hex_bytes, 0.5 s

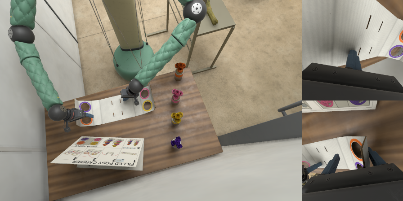R -496 988 215, 28 96 6, -94 28 -20, 84. L -260 1043 358, -52 85 -11, -83 -53 -17, 0. Base. Camera 1059, -7 95 31, 100 7 0

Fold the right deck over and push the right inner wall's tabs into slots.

8003D26699A38068003E0800800800800800800FFF800800800
